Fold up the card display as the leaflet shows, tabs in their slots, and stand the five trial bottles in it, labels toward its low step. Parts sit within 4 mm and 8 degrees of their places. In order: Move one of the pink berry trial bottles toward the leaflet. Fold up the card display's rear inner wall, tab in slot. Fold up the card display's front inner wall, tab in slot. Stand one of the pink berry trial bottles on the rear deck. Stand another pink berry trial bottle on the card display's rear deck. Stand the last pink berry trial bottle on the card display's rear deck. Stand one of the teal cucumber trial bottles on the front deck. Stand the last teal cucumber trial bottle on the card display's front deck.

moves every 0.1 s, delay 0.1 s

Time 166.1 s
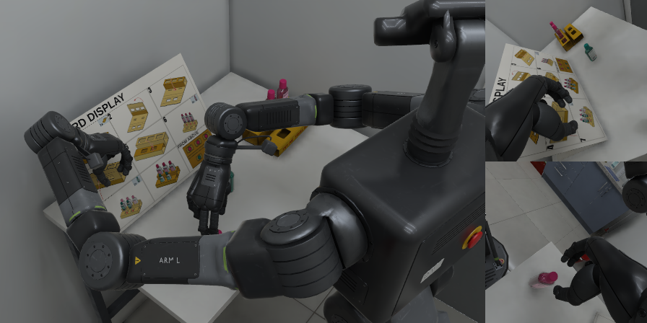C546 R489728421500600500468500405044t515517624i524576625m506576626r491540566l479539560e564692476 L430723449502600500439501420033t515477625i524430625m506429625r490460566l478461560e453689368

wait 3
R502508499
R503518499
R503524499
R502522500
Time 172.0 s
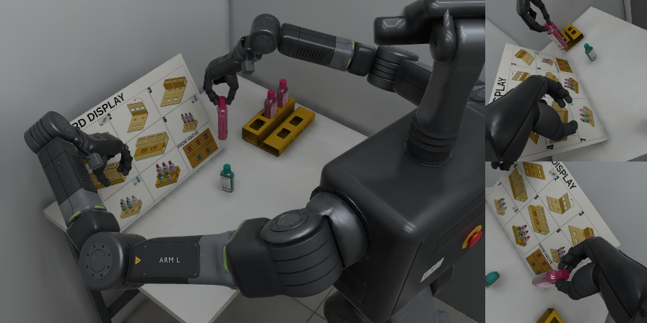C546 R490716512500600500403500523014t515529625i524558625m506558626r490543556l478542551e590681495 L430723449502600500439501420033t515477625i524430625m506429625r490460566l478461560e452689368

R529508534500520500500e520500504
R530507530501520500500e521500504
R529506526501520500500e519501503
R528505521500521500500
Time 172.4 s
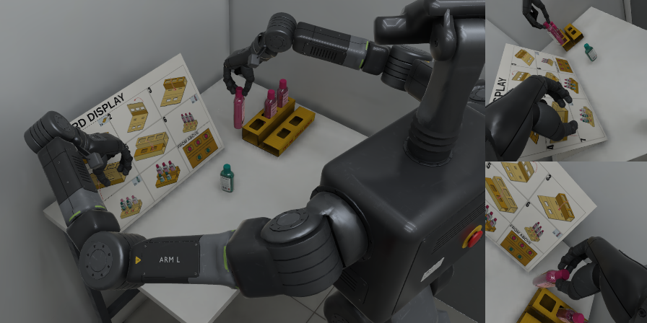C546 R501720527500600500413500549014t515529625i524558625m506558626r490543556l478542551e598681497 L430723449502600500439501420033t515477625i524430625m506429625r490460566l478461560e452689368

R526504516500520500500
R523505512500519500500
R518507507500516500500
R512506504500510500500
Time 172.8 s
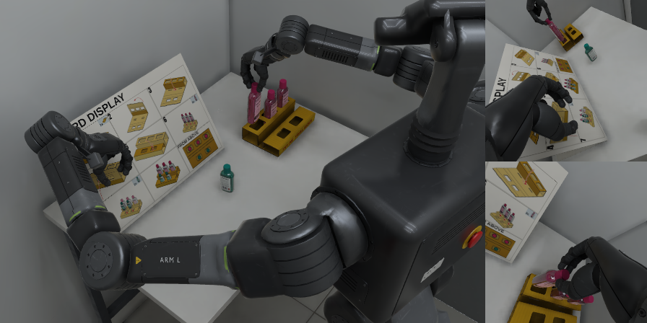C546 R511722534500600500430500571014t515529625i524558625m506558626r490543556l478542551e605683498 L430723449502600500439501420033t515477625i524430625m506429625r490460566l478461560e452689368

hold
hold
hold
hold
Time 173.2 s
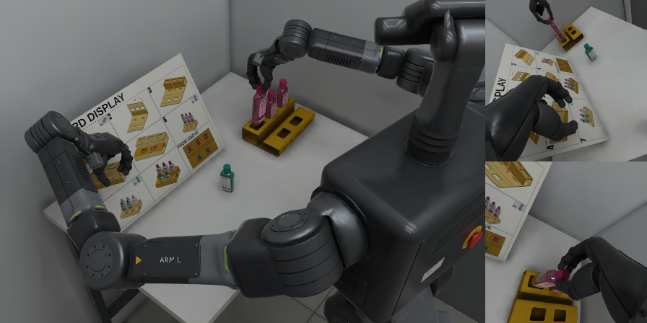C546 R514724535499600500436500577014t515529625i524558625m506558626r490543556l478542551e607684497 L430723449502600500439501420033t515477625i524430625m506429625r490460566l478461560e452689368

hold
R500498498t499512496i499496499m500491495
hold
hold
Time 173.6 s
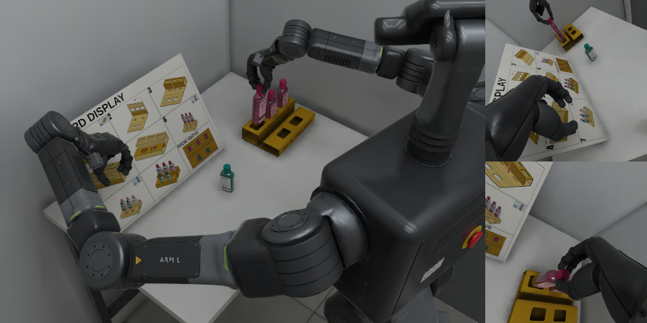C546 R514724535500600500436500577014t515529625i524558625m506558626r490543556l478542551e606684497 L430723449502600500439501420033t515477625i524430625m506429625r490460566l478461560e452689368

hold
R501499499
R500501499
R499503498
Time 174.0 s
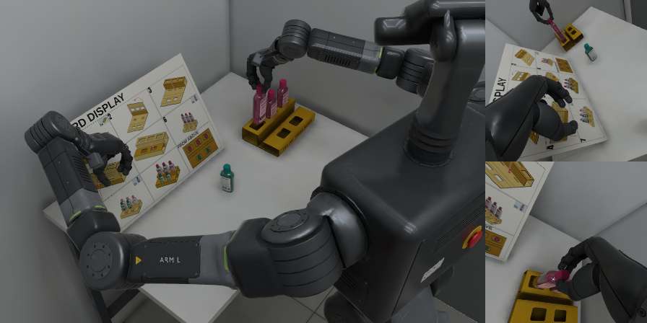C546 R513724535500600500436500577014t515528624i524558625m506558625r490543556l478542551e606684497 L430723449502600500439501420033t515477625i524430625m506429625r490460566l478461560e452689368

R498504497500501500500
R499504497
R500504498
R501504499
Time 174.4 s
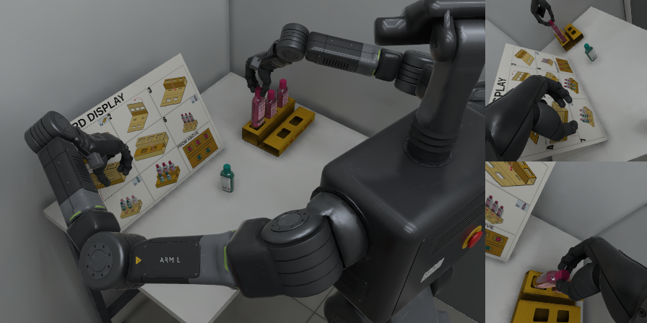C546 R513726534500600500437500577014t515529624i524558625m506558625r490543556l478542551e606685497 L430723449502600500439501420033t515477625i524430625m506429625r490460566l478461560e452689368

R501504500
R501504500
R501504500
R501503499
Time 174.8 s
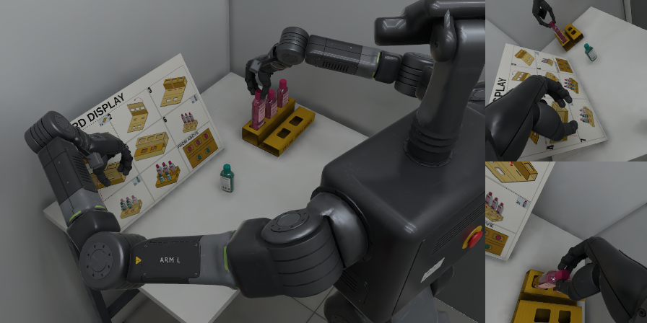C546 R513729534500600500437500577014t515528624i524558625m506558625r490543556l478542551e606686496 L430723449502600500439501420033t515477625i524430625m506429625r490460566l478461560e452689368

hold
hold
hold
R501507499
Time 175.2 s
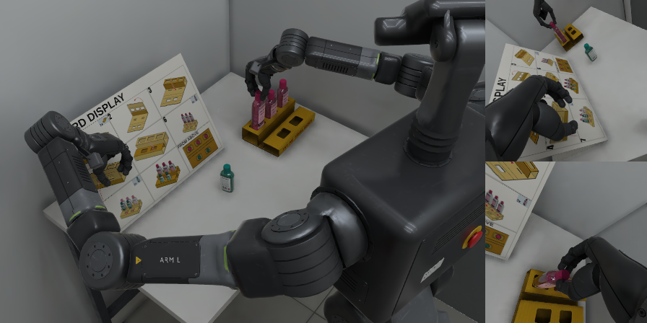C546 R513730534500600500437500577014t515528624i524558625m506558625r490543556l478542551e606686496 L430723449502600500439501420033t515477625i524430625m506429625r490460566l478461560e452689368

R501515499
R501520499
R501517500
R501511499
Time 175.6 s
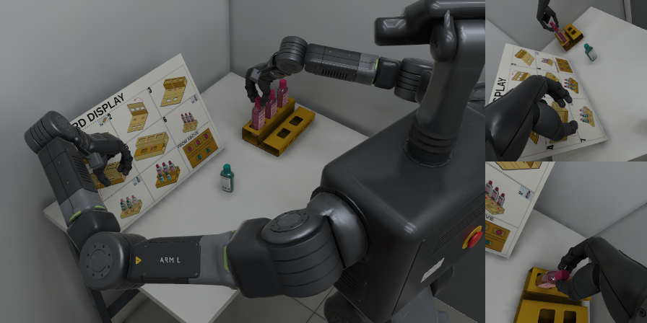C546 R513736534500600500437500577014t515528624i524558625m506558625r490543556l478542551e605689495 L430723449502600500439501420033t515477625i524430625m506429625r490460566l478461560e452689368

R501506499t501510498i500498499m500493497
R501501499t500503499i500499500m500498499
Rt500499500i500501500m500501500
Rt500499500i500501500m500501500
Rt500498500i500502500m500502500
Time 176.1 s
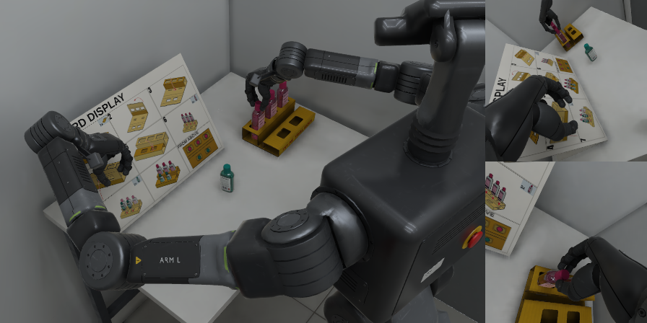C546 R513739534500600500437500577017t515527624i524559625m506559625r490543556l478542551e605690495 L430723449502600500439501420033t515477625i524430625m506429625r490460566l478461560e452689368

Rt500498500i500503500m500502500
Rt500495500i500508500m500508500r500499501l500499501
Rt500494500i500511500m500511500r500498504l500499504
Rt500497500m500509500r500499504l500499503
Rt501500500m500504500r500499507l501499505
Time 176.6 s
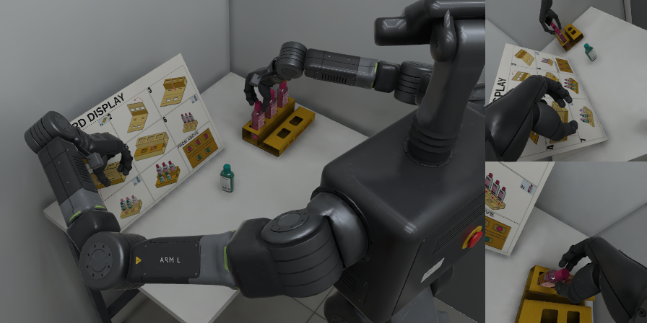C546 R513739534500600500437500577029t515523624i524566625m507567625r490542557l478541552e605690495 L430723449502600500439501420033t515477625i524430625m506429625r490460566l478461560e452689368

Rt500501500l501499504
Rt500501500r500499505l501499504
Rr500500502
Rr500500502
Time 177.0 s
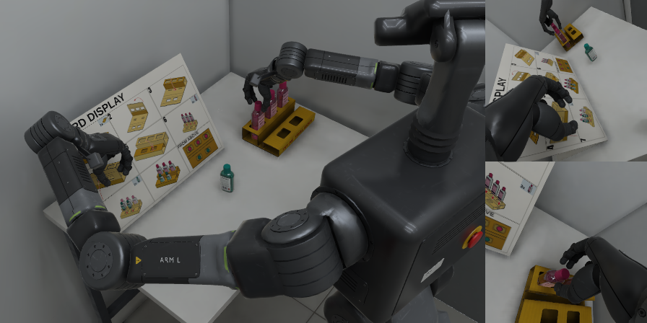C546 R513739534500600500437500577034t515522624i524571625m507571625r490541564l479539558e605690495 L430723449502600500439501420033t515477625i524430625m506429625r490460566l478461560e452689368

Rr500500501l500500501
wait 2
R497483493500497500500t500495500i500505500m500506500
R493469486500493500500e498486506
R485467474500488500500
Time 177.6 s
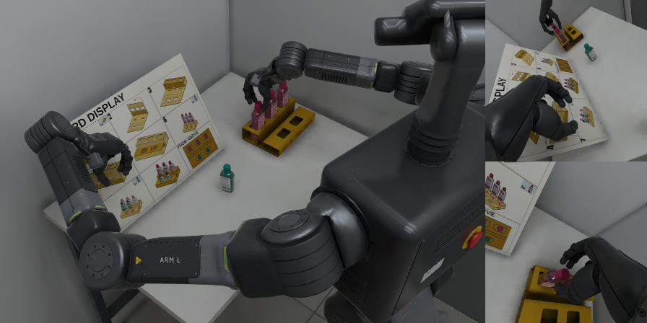C546 R512737534500600500436500577035t515522624i524572625m507572625r490540566l478539559e605690495 L430723449502600500439501420033t515477625i524430625m506429625r490460566l478461560e452689368

R480480464499483499500
R474491455499481499500
R472497451500481499500
R472501448500481500500
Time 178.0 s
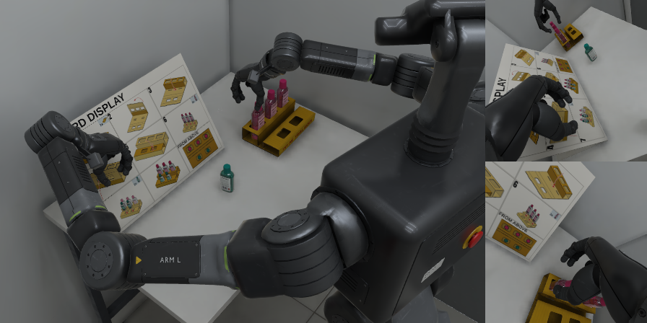C546 R505728521501600499421501562044t515518624i524576625m507577625r490540566l478539559e602686496 L430723449502600500439501420033t515477625i524430625m506429625r490460566l478461560e452689368

R475503447500481500500e482504495
R480504447500481500500e484504495
R485505449500481501500e487505495
R492507453499481501500
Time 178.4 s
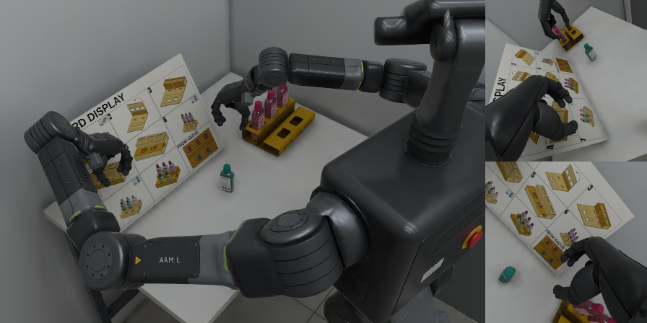C546 R494729500501600500408501539044t515518624i524576625m507577625r490540566l478539559e595688494 L430723449502600500439501420033t515477625i524430625m506429625r490460566l478461560e452689368

R498508461499481501500
R503514472500483501500
R505518481500486501500
R504513491500492501500
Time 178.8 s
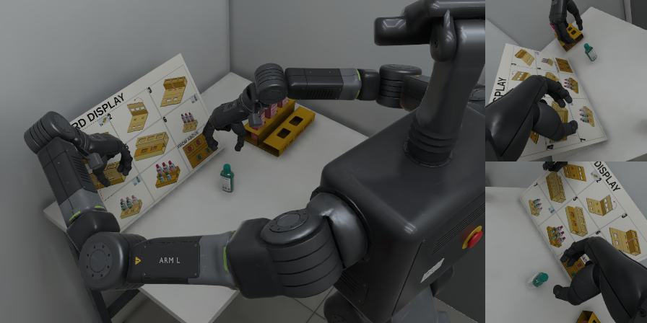C546 R492733483500600500401500514044t515518624i524576625m507577625r490540566l478539559e594691492 L430723449502600500439501420033t515477625i524430625m506429625r490460566l478461560e452689368

hold
hold
hold
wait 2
R502499500
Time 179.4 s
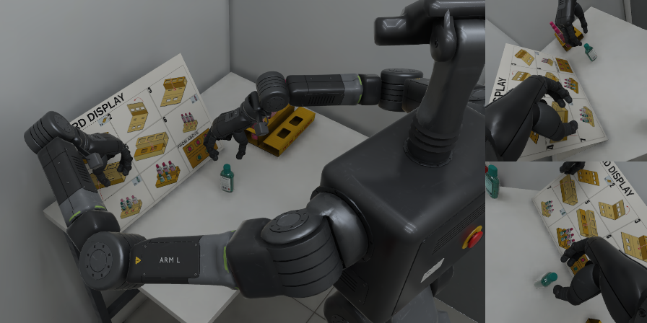C546 R493737481500600500400500507044t515518624i524576625m507577625r490540566l478539559e595693492 L430723449502600500439501420033t515477625i524430625m506429625r490460566l478461560e453689368

hold
R502499500
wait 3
R501508500500505500500
R501518501500510500500
R501523500500511500500
